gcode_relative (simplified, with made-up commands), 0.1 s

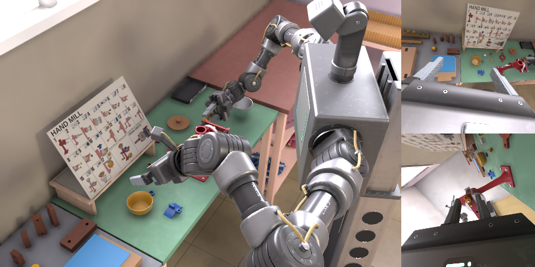R 427 -284 829, 43 90 0, -27 13 -95, 34. L 511 272 1116, 60 -45 -66, -60 -80 0, 110. Base. Camera 318 1047 1908, 8 -75 -65, -99 -10 0

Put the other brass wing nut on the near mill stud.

T1 G91 G1 X-2.4 Y-4.6 Z0.1
